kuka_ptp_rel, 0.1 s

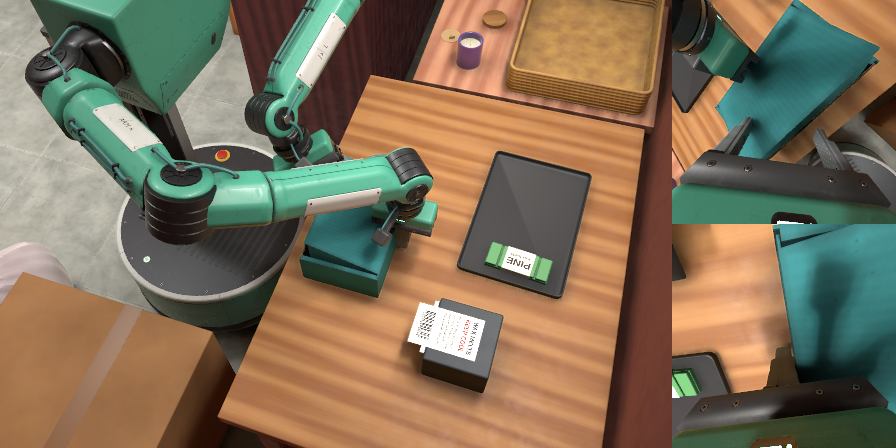R joints 99 25 -115 79 -77 71 -48, 682 -151 30, -1 1 -100, -99 -12 1, 0. L joints 106 -6 -108 96 78 -78 53, 530 -144 99, 45 6 -89, -68 -62 -39, 90. Torso joints 505. Base. Camera 928 -771 1103, -30 47 -83, 89 44 -7

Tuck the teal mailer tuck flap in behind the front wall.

R: PTP_REL {A1 0.01, A2 0.02, A3 0.00, A4 0.05, A5 -0.01, A6 -0.01, A7 0.03}
R: GRIP(0.3)
L: PTP_REL {A1 -0.83, A2 -0.14, A3 0.06, A4 -0.41, A5 0.55, A6 0.20, A7 -0.18}
L: GRIP(89.9)
